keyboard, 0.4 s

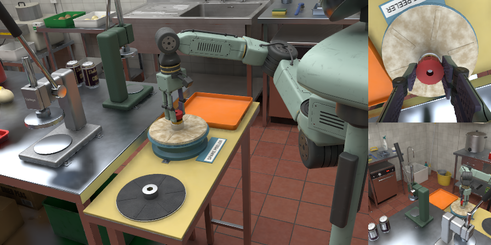R -79 543 1072, 0 100 0, -71 0 -70, 40. Camera 670, -5 48 88, 100 10 0

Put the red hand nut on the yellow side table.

> q45 x10
